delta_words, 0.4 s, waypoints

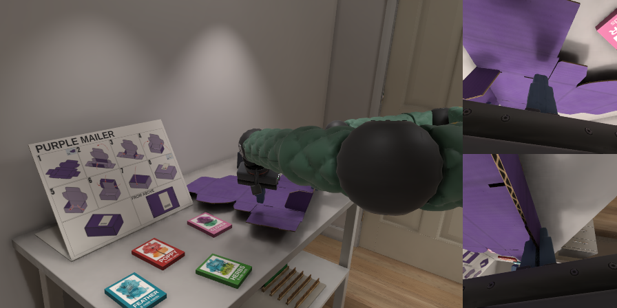R 304 469 1130, -39 80 -45, 91 24 -34, 3. L 102 444 965, 15 90 42, -94 0 33, 0. Base. Camera 1347, 1 31 95, 100 -4 0

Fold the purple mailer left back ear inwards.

R right 2 up 7 away 3 tipnear 4 tipleft 1 close 3 L left 58 down 22 near 11 tipnear 1 ccw 1 B500500500
